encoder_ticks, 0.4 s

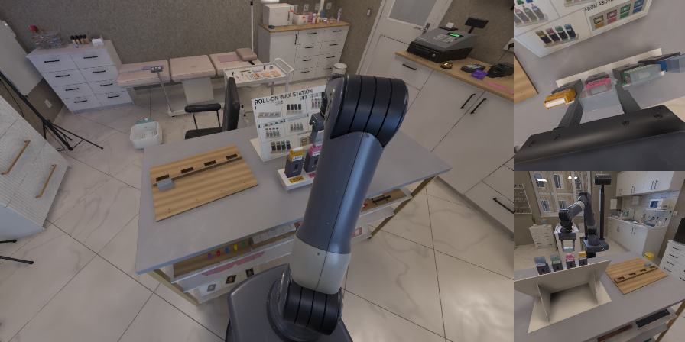R joints 34 36 66 1 67 -35, 519 -306 1097, 16 -8 -98, 0 -100 8, 59. Torso joints 551. Base. Head -18 48. Camera 16 127 1575, 64 -21 -74, -32 -95 0
2437,2458,2804,2064,2813,1649,59,551,0,0,2048,1838,2590

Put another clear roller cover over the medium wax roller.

2443,2453,2837,2082,2765,1637,49,551,0,0,2048,1838,2590
